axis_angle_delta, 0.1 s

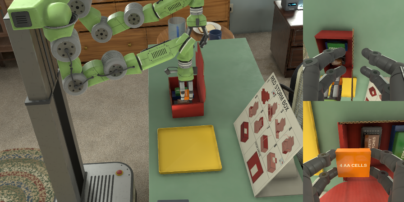R 547 -83 118, 0 0 -100, -2 100 0, 53, tips 18 -35 147, 18 35 147, -18 34 146, -18 -35 147. L 623 151 238, -1 -19 -98, 100 2 -1, 26, tips 18 21 147, 18 -22 147, -18 -21 146, -18 21 147. Base. Camera 453 -1561 1172, -4 81 -59, 100 -1 -8

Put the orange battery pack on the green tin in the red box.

right position: -0.2 5.7 -0.1; rotation: 0.81 -0.34 -0.48 0.4; gripper: 3.8; thumb: 0.0 0.9 -0.2; index: 0.0 -1.4 -0.3; middle: 0.0 -1.3 -0.3; ring: 0.0 1.3 -0.2
left position: 0.0 0.0 0.0; gripper: 2.6; thumb: 0.0 0.0 0.0; index: 0.0 0.0 0.0; middle: 0.0 0.0 0.1; ring: 0.0 0.0 0.0
